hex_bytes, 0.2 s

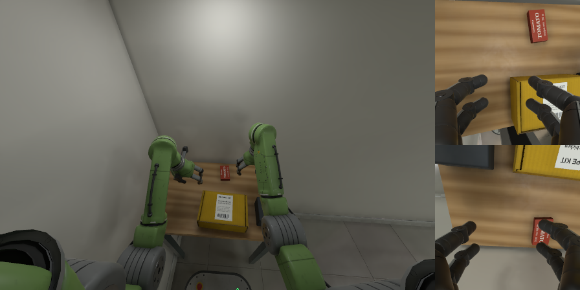R 159 584 426, 0 99 12, -100 0 -2, 85, tips 18 -51 146, 18 51 147, -18 50 147, -18 -50 147. L -115 567 369, 22 95 21, 97 -18 -17, 55, tips 18 36 147, 18 -36 147, -18 -36 147, -18 36 147. Base. Camera 1607, 0 70 72, 100 0 0

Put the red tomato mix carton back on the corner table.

8BC6C8708800800800521800800800800800800800800800800800800800800800800800800903800800800800800800800800800800800800800800800
